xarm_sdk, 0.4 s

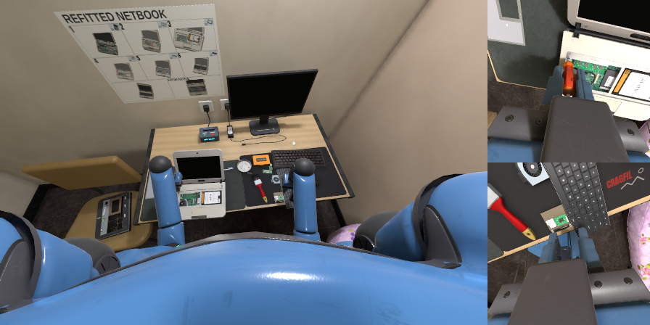R 357 -243 859, 0 0 -100, -18 -98 0, 30. L 414 302 858, 1 11 -99, -2 -99 -11, 20. Base. Head -5 60. Camera 96 -5 1614, 49 -4 -87, -8 -100 0
right.set_servo_cartesian([357.2, -243.2, 859.2, -179.9, 0.1, -10.6])
right.set_gripper_position(267)
left.set_servo_cartesian([413.8, 301.5, 858.0, -173.7, -0.2, -1.1])
left.set_gripper_position(178)
base.move(0.0, 0.0, 0.0)
head.move(-4.6, 60.2)

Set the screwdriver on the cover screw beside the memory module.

right.set_servo_cartesian([357.1, -243.2, 859.2, -179.9, 0.1, -10.6])
left.set_servo_cartesian([415.0, 302.4, 857.7, -173.7, -0.2, -1.1])
left.set_gripper_position(1)
base.move(0.0, 0.1, 0.0)
